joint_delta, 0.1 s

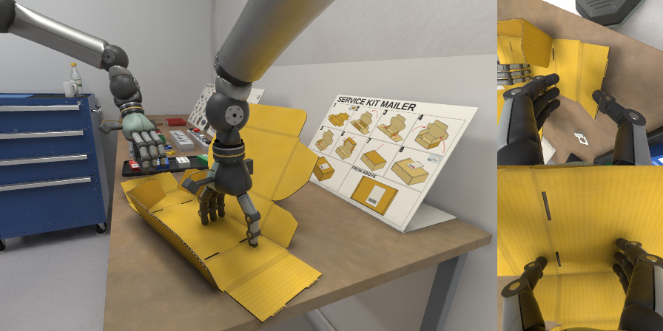R joints 79 31 -105 96 -67 -15 68, 503 -141 20, 7 1 -100, 8 100 2, 106, tips 0 -62 145, 23 61 147, 0 61 147, -23 61 147. L joints 80 51 -104 96 -50 16 39, 504 175 74, -6 -50 -86, 10 86 -51, 51, tips 0 28 144, 23 -40 146, 0 -40 147, -23 -40 147. Torso joints 786. Base. Camera 149 -485 310, 73 62 -31, 65 -76 3

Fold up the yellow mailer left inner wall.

R489491488491508482498485t500510502i500483502m500499500r500500500 L498498501492502509495513t500513501i500500500m500500500r500500500 T499 B500500500
